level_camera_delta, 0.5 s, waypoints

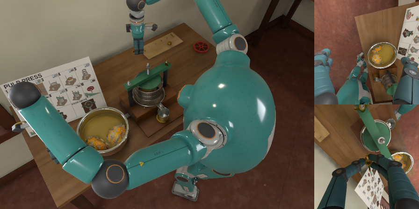R -71 735 801, 0 100 -1, 12 -1 -99, 7, tips 0 -10 145, 12 11 146, -12 16 146. L -325 712 345, 0 100 0, -38 0 92, 126, tips 0 88 137, 12 -87 139, -12 -87 139. Base. Camera 1104, 2 83 56, 100 -2 0

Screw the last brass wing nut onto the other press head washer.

R435527412499501500493t500511496i500494498m500486494 L500500500t500499501i500501500m500501500 B500500500
